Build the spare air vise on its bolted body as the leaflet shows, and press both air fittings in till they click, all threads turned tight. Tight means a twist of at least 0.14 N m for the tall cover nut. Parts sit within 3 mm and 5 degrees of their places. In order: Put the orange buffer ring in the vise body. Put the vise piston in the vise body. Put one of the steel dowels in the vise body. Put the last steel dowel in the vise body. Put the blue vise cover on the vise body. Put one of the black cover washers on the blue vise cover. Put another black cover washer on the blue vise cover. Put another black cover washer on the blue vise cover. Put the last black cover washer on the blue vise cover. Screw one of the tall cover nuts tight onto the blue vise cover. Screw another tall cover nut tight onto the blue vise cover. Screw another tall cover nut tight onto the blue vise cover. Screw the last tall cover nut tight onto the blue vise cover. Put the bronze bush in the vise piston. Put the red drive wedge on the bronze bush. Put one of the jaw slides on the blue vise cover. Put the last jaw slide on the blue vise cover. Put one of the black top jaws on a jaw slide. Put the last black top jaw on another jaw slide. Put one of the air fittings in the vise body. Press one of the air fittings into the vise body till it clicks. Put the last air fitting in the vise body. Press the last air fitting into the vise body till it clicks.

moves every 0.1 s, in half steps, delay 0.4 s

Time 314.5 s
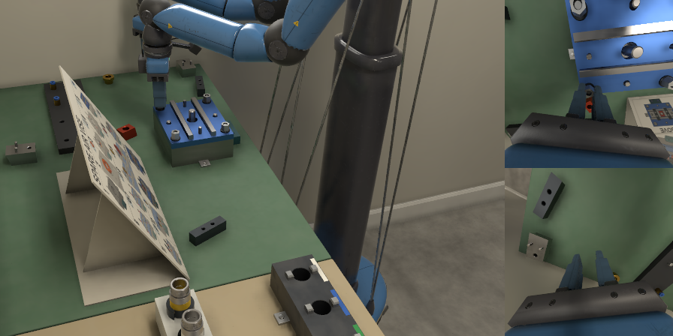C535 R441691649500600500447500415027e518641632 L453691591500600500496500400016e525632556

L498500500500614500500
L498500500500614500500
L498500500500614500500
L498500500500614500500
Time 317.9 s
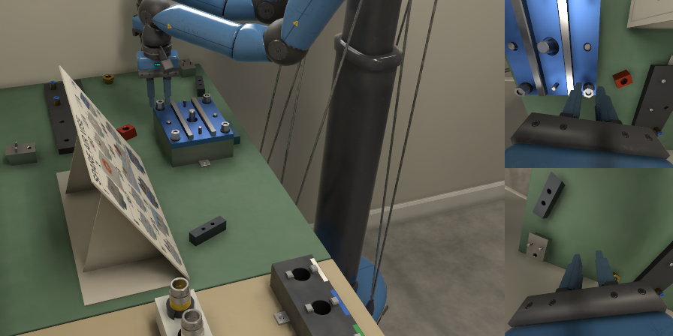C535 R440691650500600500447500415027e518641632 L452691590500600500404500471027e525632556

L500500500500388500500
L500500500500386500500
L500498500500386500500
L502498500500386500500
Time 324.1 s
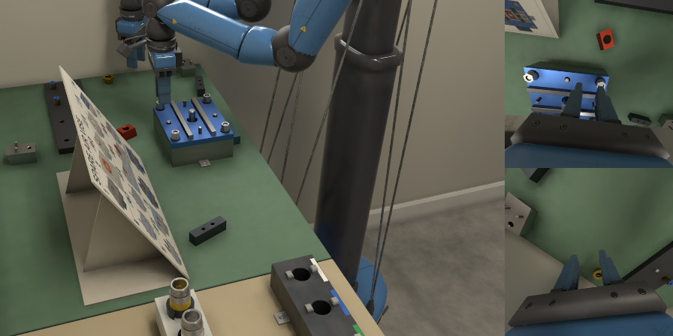C535 R426694650500600500476500403046e504641635 L457684583500600500466500594027e530635552

R490522501500494500500 L550502409498440500500
R498512500500498502500 L550504409500440498500
L550504409500440498500
L550506409498442498500
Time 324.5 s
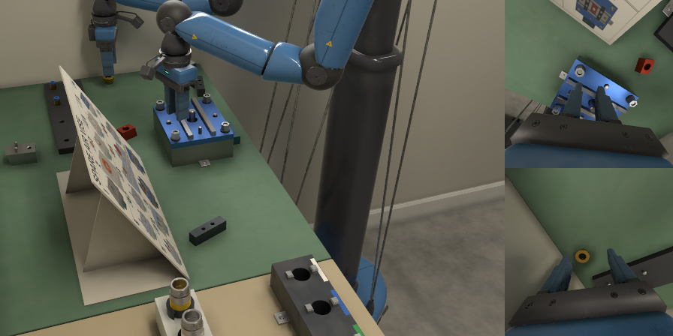C535 R410699649500600500512500401066e489639637 L467684562500600501429499570027e544640543

L550508409498442498500
L548510409498440500500
L548510409498440500500
L550512409498442498500
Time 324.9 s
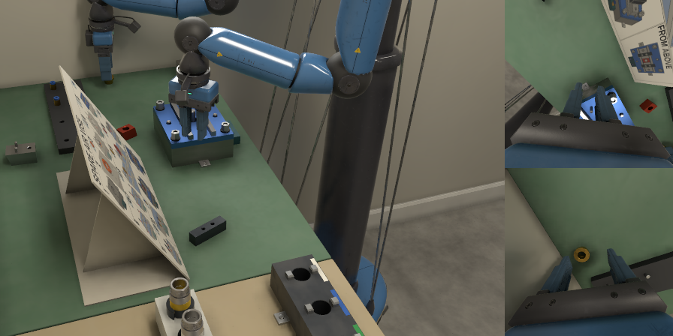C535 R408702650500600500516500401066e487638637 L478684542500600501405499531027e557641539

L548512409498442498500
L548512409498442500500
L550512409498442500500
L549510411500442498500
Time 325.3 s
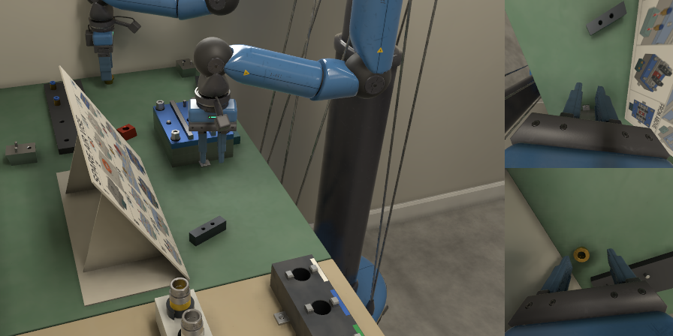C535 R408702649500600500515500401066e487638637 L489686522500600501401500487027e566641540

L543510416500446498500
L537510429498454498500
L531508441498462498500
L523504459498474500500
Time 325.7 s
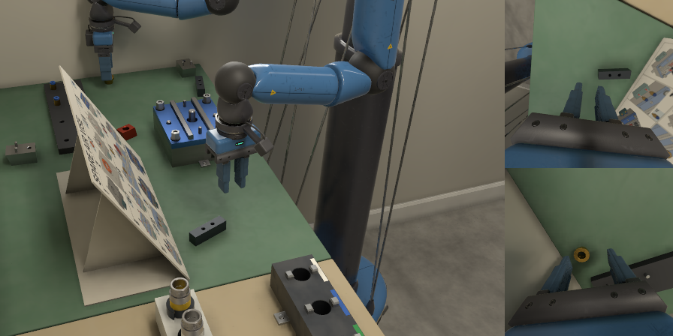C535 R408702649500600500515500401066e487638637 L500689502499600501416500445027e568641544

L515502474498484500500
L508500487
L501500496
hold
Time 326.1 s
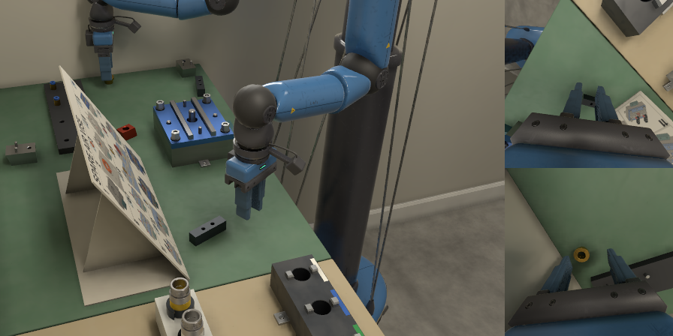C535 R408702649500600500515500401066e487638637 L508691486500600501441501419027e564641543

hold
hold
hold
R502512500 L500500500500498500500
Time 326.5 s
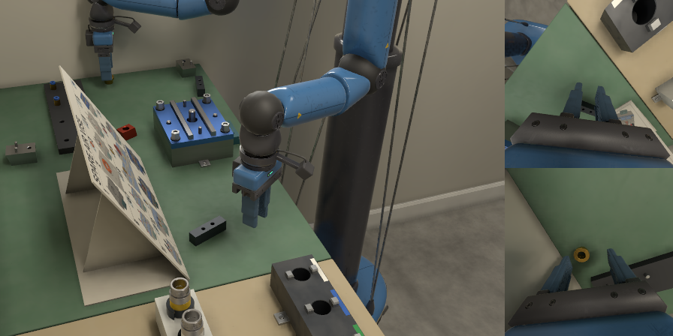C535 R408702649500600500515500401066e487638637 L510691483500600500447500415027e563641542

R502526502
R500526502
R500520500
hold
hold
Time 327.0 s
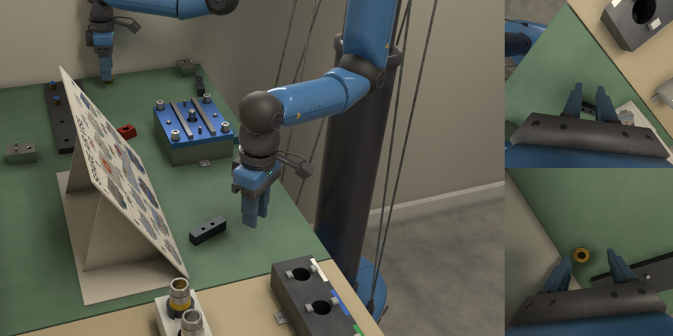C535 R408703649500600500515500401066e487638637 L510691483500600500447500415027e563641542

R500500500500500500460
R500500502500500500460
R500500502500500500460
hold
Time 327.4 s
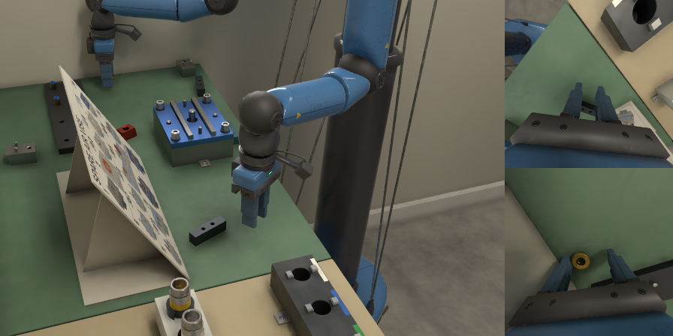C535 R408708650500600500515500401066e487638637 L510691483500600500448500415027e563641542

R500500500500500500463
hold
hold
hold
